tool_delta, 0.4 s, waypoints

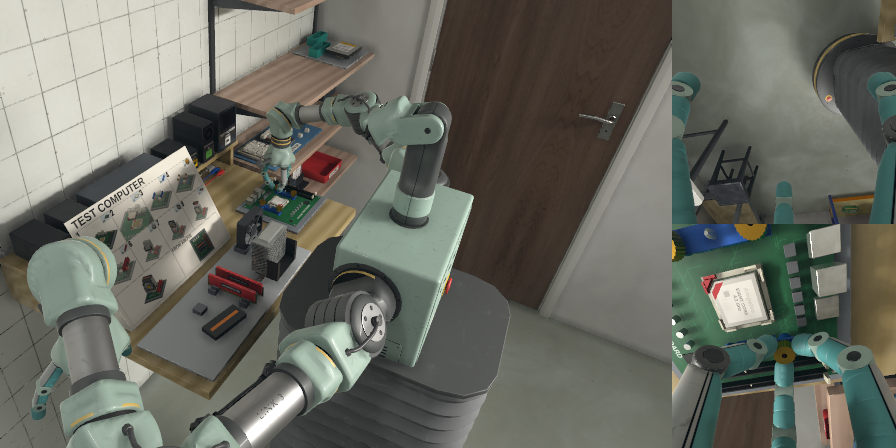R -70 961 1441, 0 100 0, -41 0 91, 16, tips 0 -15 147, 14 8 147, -14 8 148. L -255 704 473, 0 100 0, 9 0 100, 142, tips 0 82 147, 71 -41 147, -71 -41 147. Base. Camera 1011, 7 60 79, 99 -12 0

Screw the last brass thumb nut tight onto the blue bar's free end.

R500500500500500611484t500509495i488494493m512492493 L500500500500500500500 B500500500
